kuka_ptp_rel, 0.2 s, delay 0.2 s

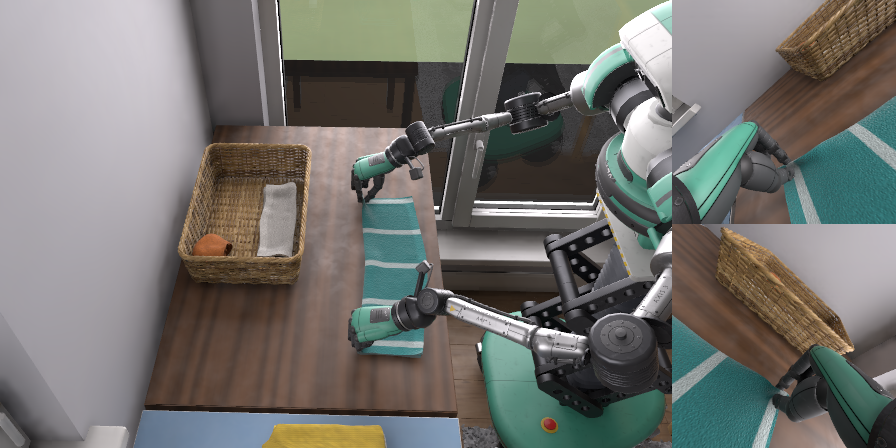R joints 40 35 -37 93 23 -58 31, 616 -207 24, 17 1 -99, 98 9 17, 0, tips 15 33 125, 18 49 125, 7 45 63, -10 43 56, -22 42 51. L joints 78 54 -93 91 36 -38 61, 619 224 24, 18 -1 -98, -98 8 -18, 0, tips 14 -37 125, 16 -53 126, 6 -45 63, -10 -43 56, -22 -42 51. Torso joints 227. Base. Camera 654 957 1141, 2 -69 -72, -100 -2 0

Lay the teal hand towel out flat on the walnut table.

R: PTP_REL {A1 0.85, A2 -0.71, A3 -0.14, A4 -1.72, A5 0.27, A6 0.52, A7 -0.68}
L: PTP_REL {A1 -0.03, A2 -0.81, A3 0.15, A4 -1.47, A5 0.36, A6 0.46, A7 -0.58}
L: GRIP(0.2)
